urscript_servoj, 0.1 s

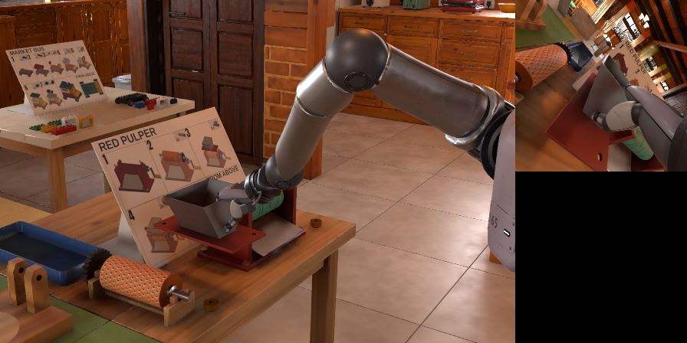R joints 122 -13 -35 113 2 23 46, 499 -379 135, 16 -19 -97, 68 -69 24, 0, tips 13 37 103, 18 45 106, 6 47 106, -10 49 103. Torso joints 766. Base. Camera 546 834 656, -9 -95 -32, -100 9 1
servoj([2.1342, -0.2293, -0.6046, 1.9800, 0.0348, 0.3931, 0.8008])
rq_move(255)
set_thumb([0.013, 0.037, 0.103])
set_index([0.018, 0.045, 0.106])
set_middle([0.006, 0.047, 0.106])
set_ring([-0.010, 0.049, 0.103])
set_torso([0.766])
set_base([0.000, 0.000, 0.0000])

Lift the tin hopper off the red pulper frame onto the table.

servoj([1.9277, -0.2150, -0.6017, 1.9036, 0.1247, 0.5180, 0.7990])
set_thumb([0.020, 0.073, 0.074])
set_index([0.015, 0.019, 0.092])
set_middle([0.005, 0.039, 0.102])
set_ring([-0.009, 0.048, 0.102])
set_base([0.000, 0.000, -0.0002])
